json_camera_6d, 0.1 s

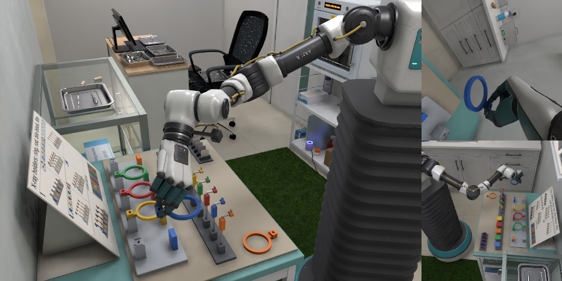R -102 141 738, -48 85 21, 38 42 -82, 6, tips 15 31 124, 16 59 126, 7 45 62, -10 43 56, -22 42 51. Base. Camera 686, -1 -88 -48
{"arm": {"position": [-0.102, 0.141, 0.738], "rotation": [0.787, 0.317, 0.528, 0.382, 0.421, -0.823], "gripper": 0.006, "thumb": [0.015, 0.031, 0.124], "index": [0.016, 0.059, 0.126], "middle": [0.007, 0.045, 0.062], "ring": [-0.010, 0.043, 0.056], "little": [-0.022, 0.042, 0.051]}, "base": [0.000, 0.000, 0.000]}

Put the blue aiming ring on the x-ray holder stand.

{"arm": {"position": [-0.104, 0.144, 0.740], "rotation": [0.787, 0.317, 0.530, 0.385, 0.419, -0.823], "gripper": 0.000, "thumb": [0.016, 0.045, 0.119], "index": [0.018, 0.045, 0.120], "middle": [0.007, 0.045, 0.062], "ring": [-0.010, 0.044, 0.055], "little": [-0.022, 0.042, 0.051]}, "base": [0.000, 0.000, 0.000]}
